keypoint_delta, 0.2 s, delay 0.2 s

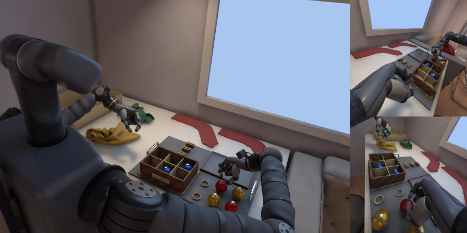R 225 669 711, -41 90 -14, -28 2 96, 4, tips 17 33 106, 18 61 108, 7 43 74, -10 40 66, -21 39 60. L -148 593 924, 32 67 -67, -90 -1 -44, 13, tips 15 -33 124, 24 -61 125, 7 -61 125, -10 -40 66, -21 -39 60. Base. Camera 1522, 3 49 87, 100 -6 0

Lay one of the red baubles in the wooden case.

R498507501499500504501500495t500500500m500500500r500500500l500500500 L500500500496500498504500502t500500500i500500500m500500500r500500500l500499500
